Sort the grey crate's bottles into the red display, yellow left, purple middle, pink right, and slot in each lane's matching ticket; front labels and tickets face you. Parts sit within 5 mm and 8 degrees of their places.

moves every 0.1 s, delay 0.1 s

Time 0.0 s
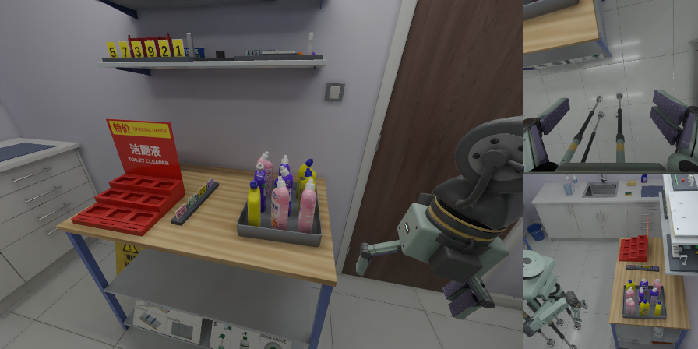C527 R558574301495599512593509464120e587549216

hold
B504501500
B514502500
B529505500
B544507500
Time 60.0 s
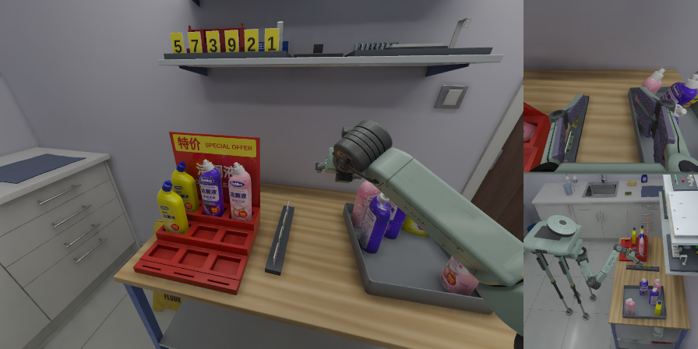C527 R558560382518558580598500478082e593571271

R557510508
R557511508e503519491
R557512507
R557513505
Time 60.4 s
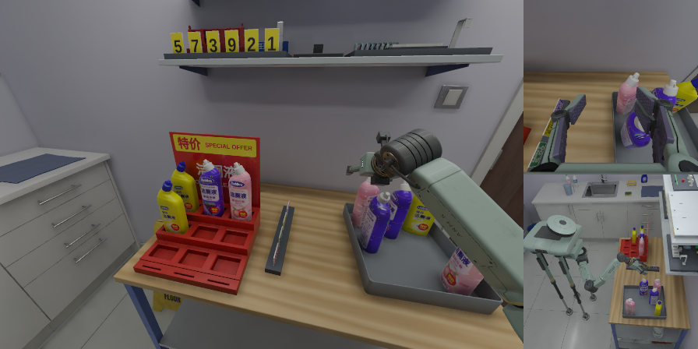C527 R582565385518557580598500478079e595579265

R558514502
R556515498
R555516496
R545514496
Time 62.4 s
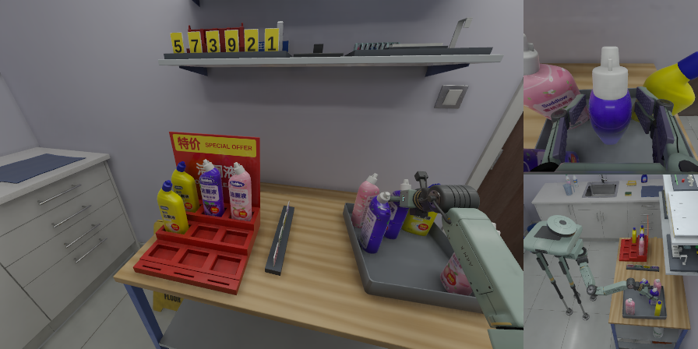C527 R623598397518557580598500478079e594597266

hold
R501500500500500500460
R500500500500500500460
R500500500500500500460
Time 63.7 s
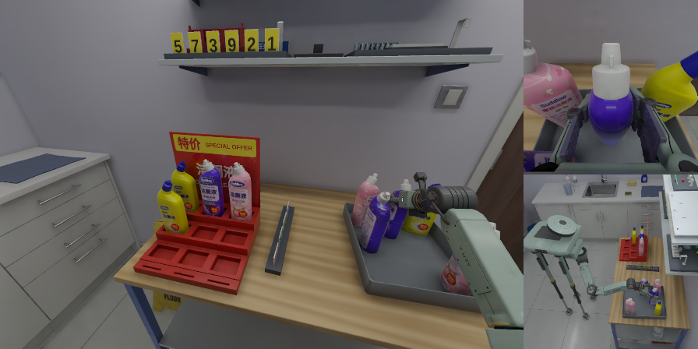C527 R623598397518557580598500478051e594598266

R497445499501497500500
R494437498501496500500
R494435498501494499500
R492437498501493499500
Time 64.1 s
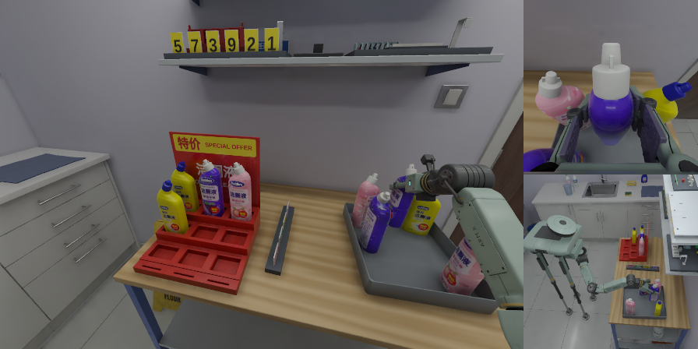C527 R622581396515557580598501481051e594587269

R488440497501493500500
R482442496501493500500
R473446494500493499500
R464452492500493499500e494479506
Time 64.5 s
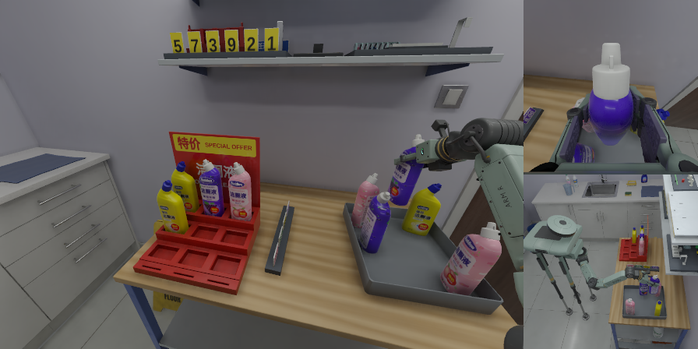C527 R617556395507557582600500492051e592572273

R456458491501493500500e496485503
R451465490501493500500e498486499
R448471489500494500500
R445475488500493500500
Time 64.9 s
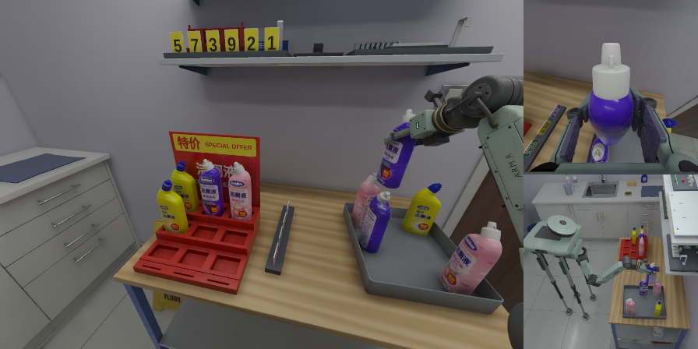C527 R600539392499557582600500501051e591564274

R443479490500491500500
R441482492500489500500
R442485493500487501500
R440486495500484500500
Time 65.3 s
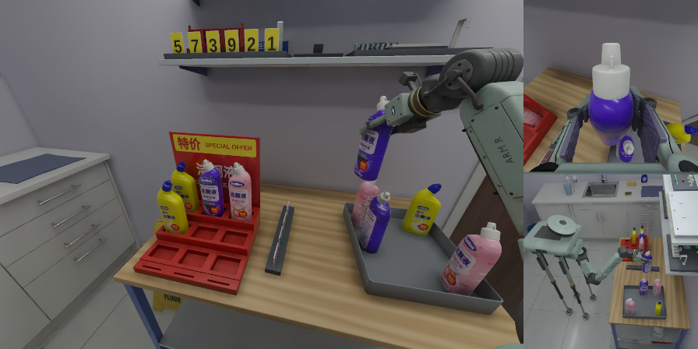C527 R580531388491557582599500511051e590560274

R442490497500482500500
R440492498500480500500e490502523
R442495499500479500500
R441496499500479500500
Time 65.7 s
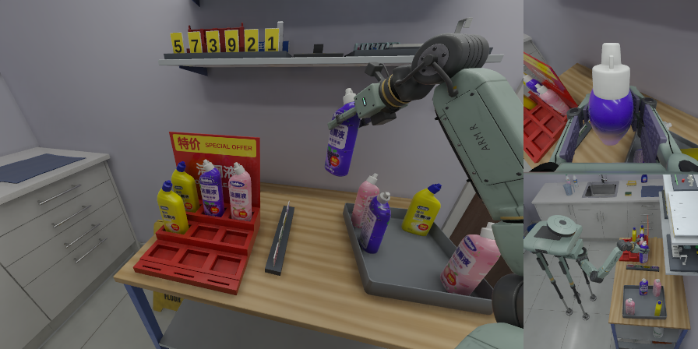C527 R556527386473557577594500533051e587559281

R442498499500481500500
R441499498500481501500
R439500497500483500500
R440500496500485500500
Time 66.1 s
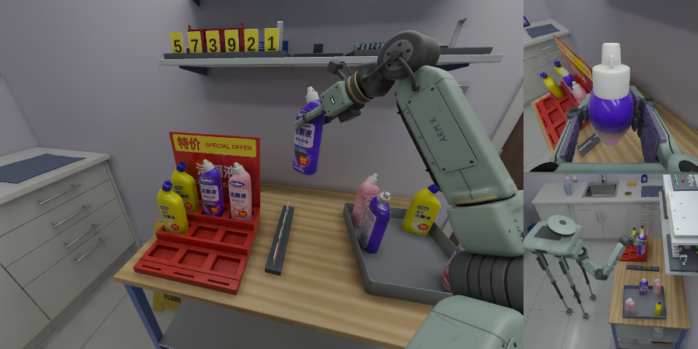C527 R528526386449557565579500562051e581559291

R440500494500487500500
R440502494500488501500e482503523
R441504494501490500500
R441508494501490500500
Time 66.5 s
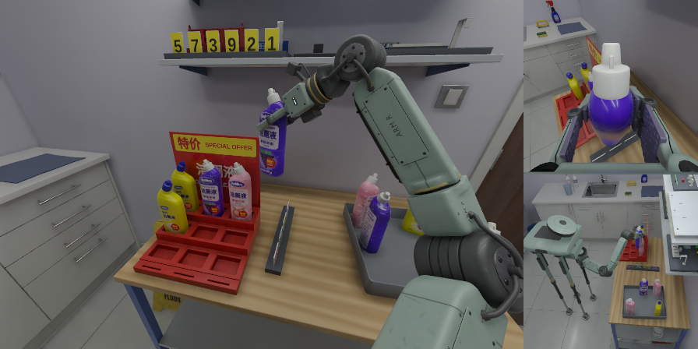C527 R506527384439557555567500574051e574559300

R445513494500491500500
R447520494500490500500
R451528496500490500500
R454536498500489500500
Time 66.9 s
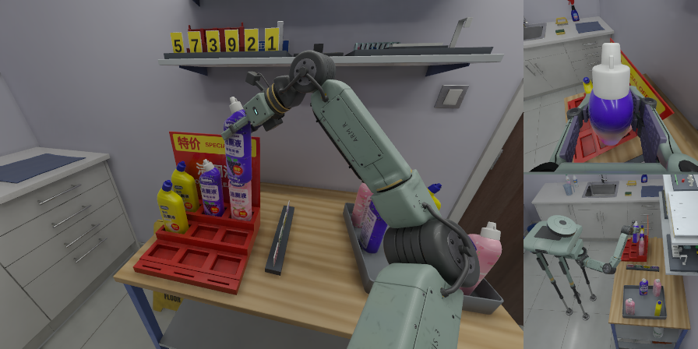C527 R480532382431557545554500584051e567561308

R460542500500489500500
R467546500500489500500
R471551501499489500500e490538512
R475552502499490500500e488539512
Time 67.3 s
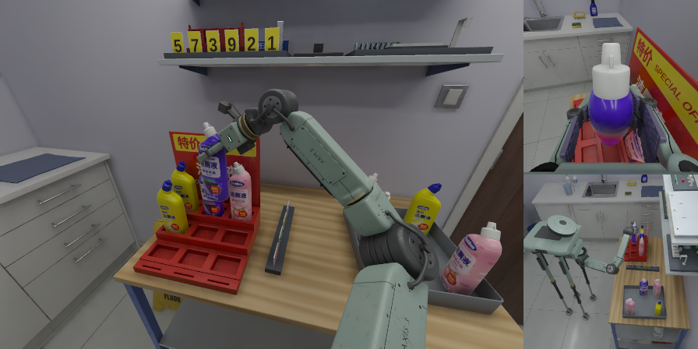C527 R462550381425557533540499592051e562572315

R476553502500490500500e488537509
R477552502500491500500
R483544501500493500500
R488536500500494500500
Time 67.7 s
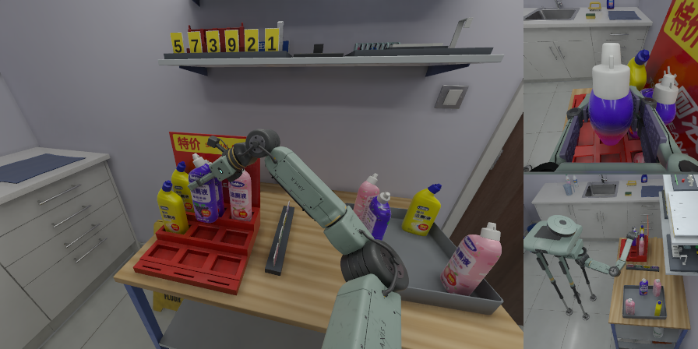C527 R452572382421557523527500596051e557587319

R495518500
R499505500
hold
hold
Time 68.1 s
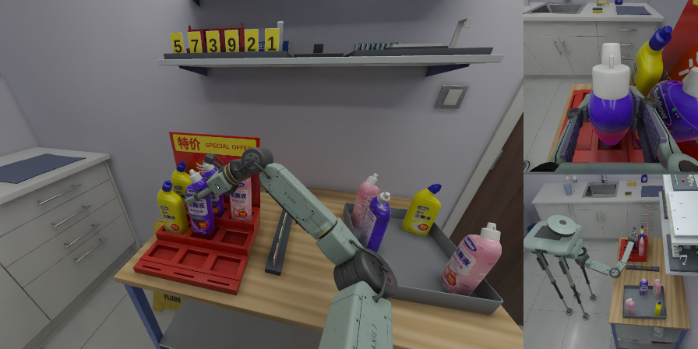C527 R448582382419556518522500598051e555594319

hold
hold
R501497499
hold
hold
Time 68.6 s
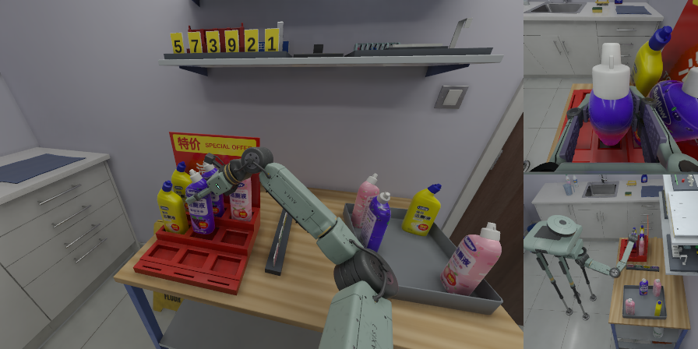C527 R448582382420557518522500598051e555594319

hold
R500504500
R500509500500501499500
R501513499
R501513499
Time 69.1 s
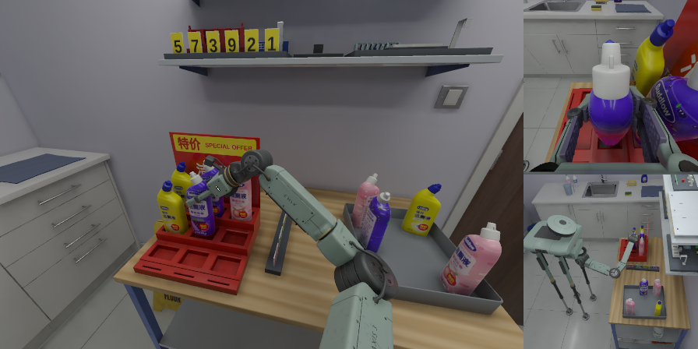C527 R448585383420557519523499597051e556594319

R500513499
R500511500
R501507499
R501501499
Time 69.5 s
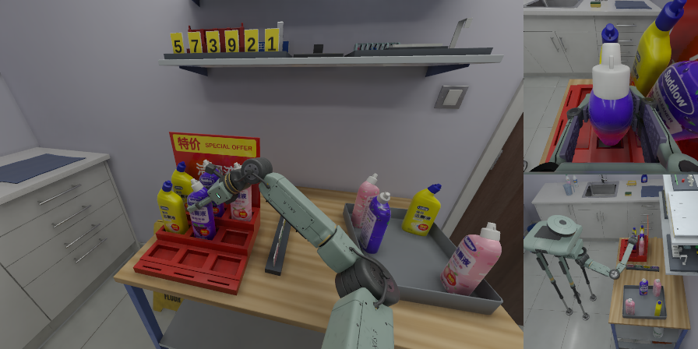C527 R448590382420557519523500597051e556598318

hold
hold
R500501500500500500513
hold
hold
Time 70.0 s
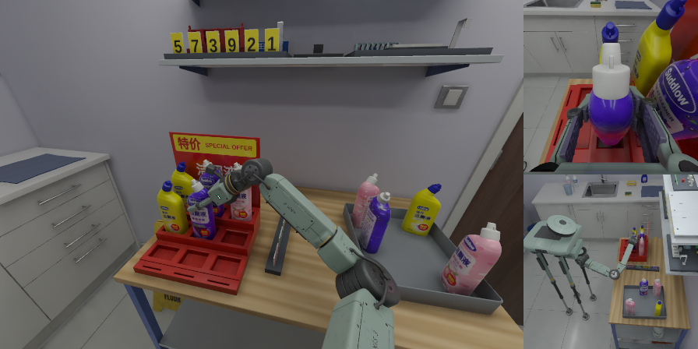C527 R448590382420557519523499597051e557599317

hold
hold
hold
R504495499
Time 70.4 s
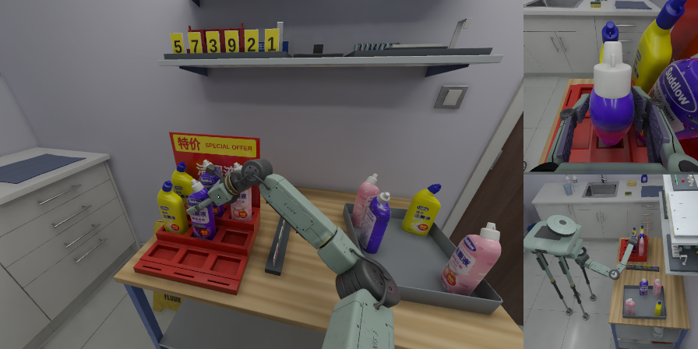C527 R448591382420557519523499597065e557599317

R510486497500501500500
R517478495500504500500
R522477494500506500500
R529478493500509500500
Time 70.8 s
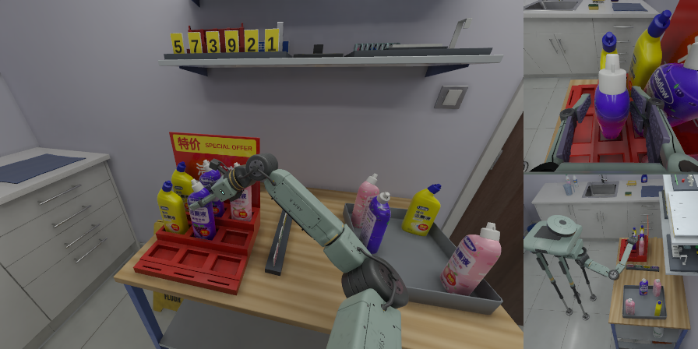C527 R453585381421557522526499596065e559596316

R536479491499513500500
R541481488499516500500
R544483487500518500500e529493472
R546486487500519499500e530493468
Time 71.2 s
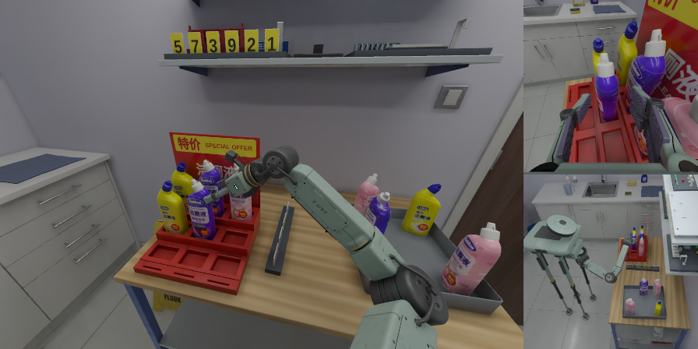C527 R468576377427557537545500590065e570592308

R546488488500519500500
R546490489500519500500
R548491489499520500500
R549491490499520499504
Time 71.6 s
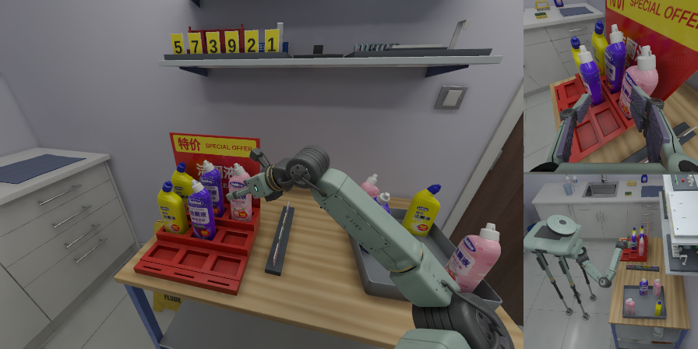C527 R485572373438557554565499576065e582590294

R552492492499520499500
R553493494500519500508
R556494495500519500500
R557495495500520500512
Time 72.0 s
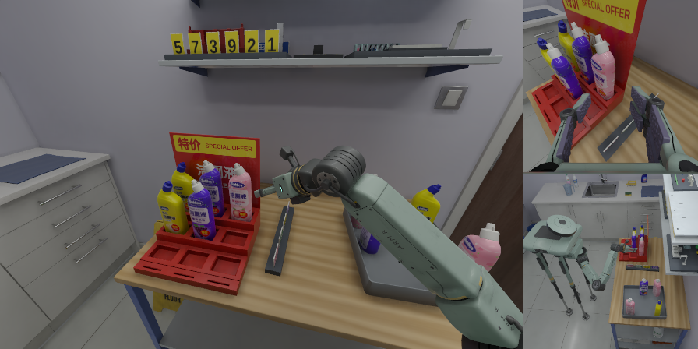C527 R509569369458557570586500552065e590586280

R556498495499520499500e511498469
R552500495499520499507e508499474
R550502495499520500500e507498474
R548503495500520500505e505496476
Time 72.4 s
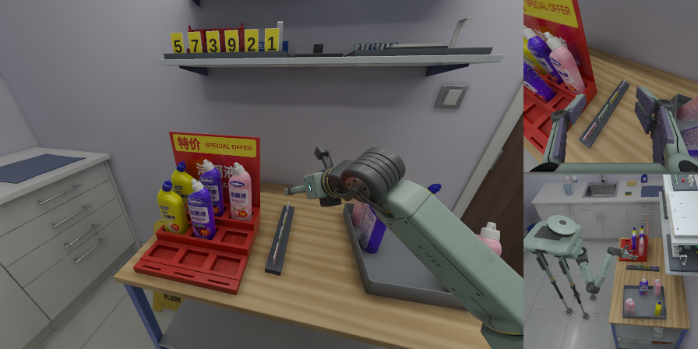C527 R529567367476558578596500529080e595585267

R546505494500520500500
R543506493500520499505
R542507492499520499500
R539508491499520500504
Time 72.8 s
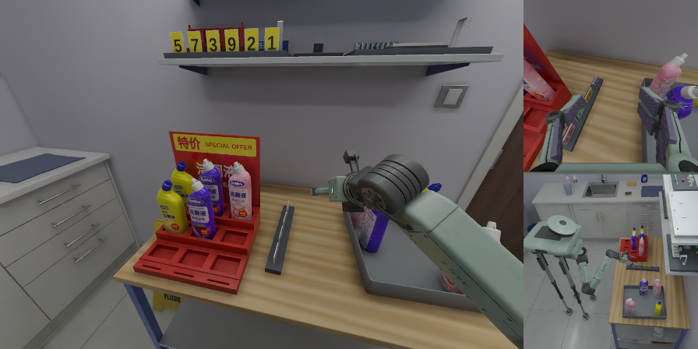C527 R548569365499558582600500501088e597584257

R539508489500520500500
R537507487500520500504
R536507486500520500500
R534507486499520500504
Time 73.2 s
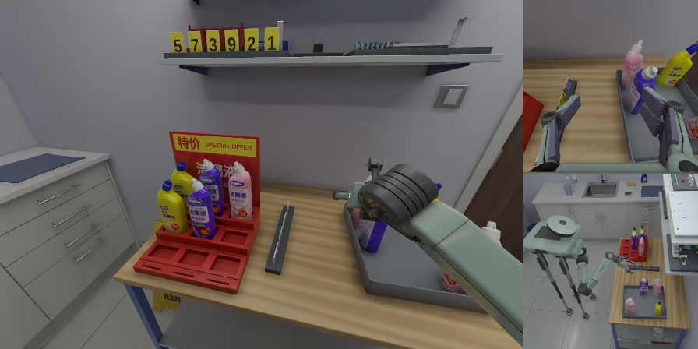C527 R566572360524558578595500470095e598582250

R536507485499521500500
R535506485499520500500
R537505485500521499500
R538504485500520499503
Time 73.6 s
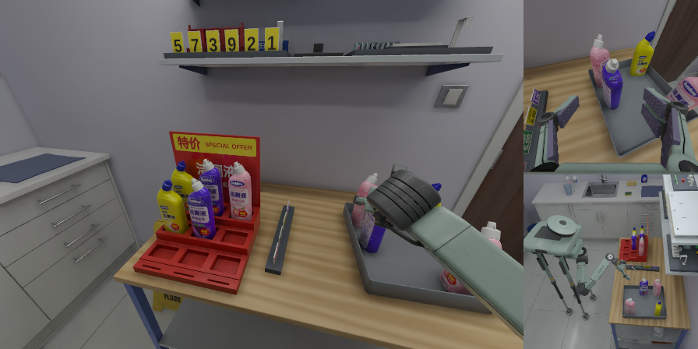C527 R581575354545559567583500444098e598580246

R540502486500520500500
R542500486499520500500
R543499486499520500500e499482494
R544499486500520500500e498476491
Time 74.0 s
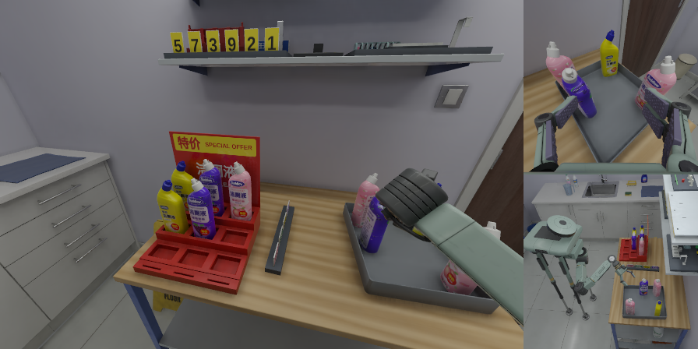C527 R598575348562559552564500423101e598577243

R546498486500520500500e498478493
R545498487500520500500e496473496
R545498487500520500500e496475500
R541497488500518500500e496478502
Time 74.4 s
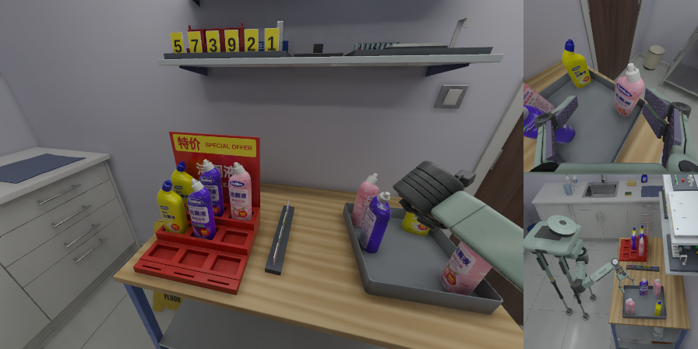C527 R617575342574559532539500408101e597568241

R533498490500514500500e496480502
R522499494500509500500e496483501
R510499497
R502499499500501499500
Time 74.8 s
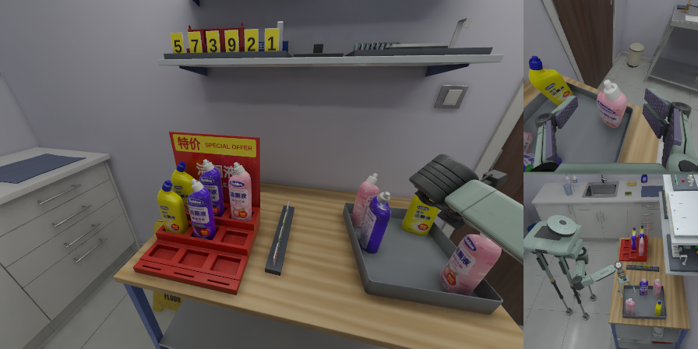C527 R629574339579559518522500402101e595560241

hold
hold
R506514502500501500500
R513528504500502500500
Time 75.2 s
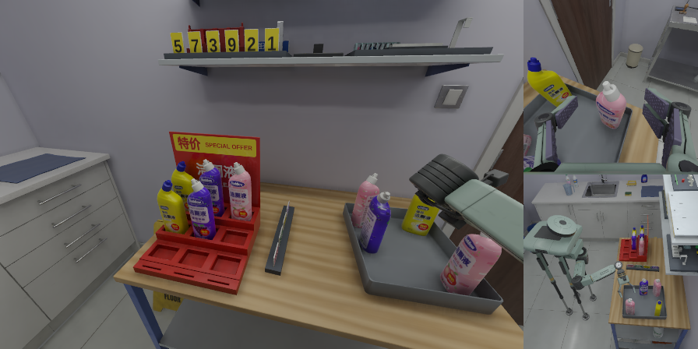C527 R629574339579558518522500402101e595559241

R519539505500502501500
R519539504500501500500
R517535502500501500500
R514529502
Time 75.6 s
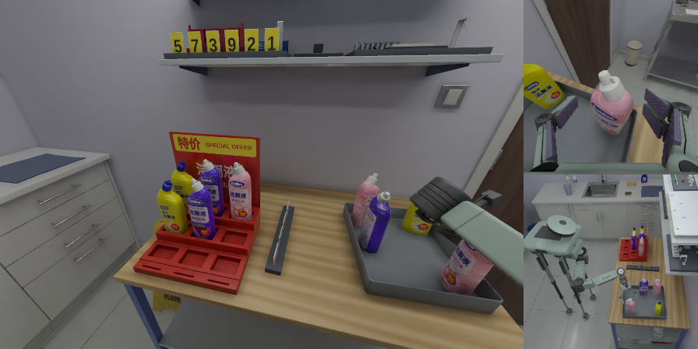C527 R635587340579559516519500402101e596565242

R510520502
R507515501
R504508501
hold
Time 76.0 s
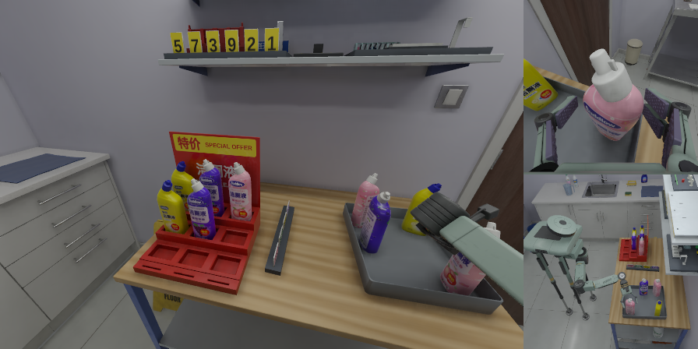C527 R640597341579559515519500402101e597570242

hold
R500500500500500500460
R500500500500500500460
R500500500500500500460
